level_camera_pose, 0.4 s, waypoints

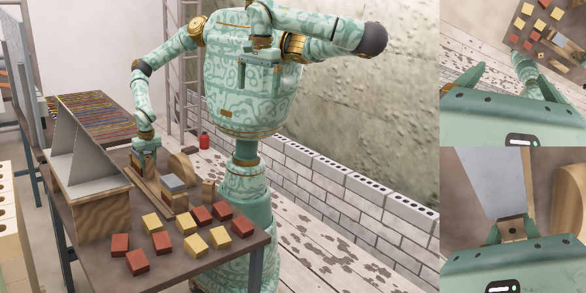R -280 711 1394, 1 100 -1, 84 0 55, 40. L 118 296 1080, -1 100 0, -75 0 67, 110. Base. Camera 800, 1 41 91, 100 -2 0
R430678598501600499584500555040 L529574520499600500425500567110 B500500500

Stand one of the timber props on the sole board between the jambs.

R430680599501600499584500555034 L530574520500600500425500567110 B500500501
